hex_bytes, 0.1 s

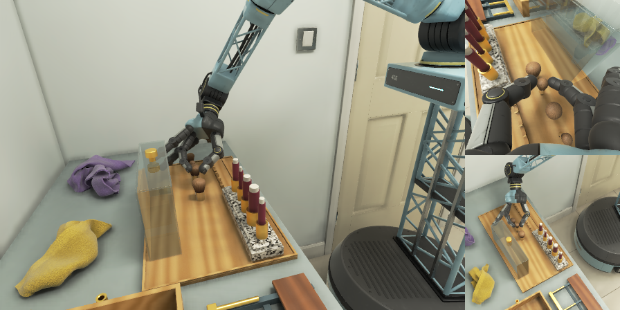R -115 332 697, -17 58 -80, -98 0 21, 18, tips 0 -22 176, 30 116 165, 0 20 177, -30 116 164. Base. Camera 417, -2 40 92, 100 4 0

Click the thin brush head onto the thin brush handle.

8B97607AF76C862864FAE800800800800800800800800800800800800800800800
